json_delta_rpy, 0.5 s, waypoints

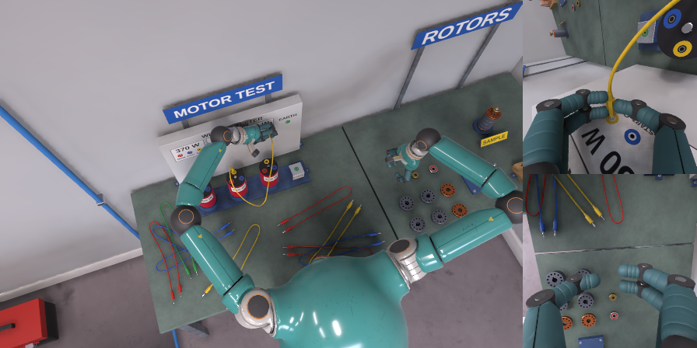R 398 -376 194, 9 20 -98, 100 0 9, 22, tips 0 -20 129, 12 19 131, -12 19 131. L 657 -4 243, 16 -77 -62, 13 64 -76, 5, tips 0 13 130, 12 -10 130, -12 -8 131. Base. Camera -92 202 1548, 42 -9 -90, -30 -95 -5

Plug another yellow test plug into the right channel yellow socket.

{"right": {"position": {"x": 0.0, "y": 0.1, "z": 0.0}, "thumb": {"thumb_x": 0.0, "thumb_y": -0.2, "thumb_z": 0.1}, "index": {"index_x": 0.0, "index_y": 0.1, "index_z": 0.0}, "middle": {"middle_x": 0.0, "middle_y": -0.1, "middle_z": -0.2}}, "left": {"position": {"x": 7.1, "y": 0.4, "z": 0.1}, "rotation": {"roll": 0.0, "pitch": 0.0, "yaw": 0.1}, "grip": 0.00, "thumb": {"thumb_x": 0.0, "thumb_y": -16.1, "thumb_z": -10.9}, "index": {"index_x": 0.0, "index_y": 12.0, "index_z": -6.9}, "middle": {"middle_x": 0.0, "middle_y": 14.0, "middle_z": -8.9}}, "base": {"forward": -0.1, "left": 0.2, "turn_left": 0.0}}
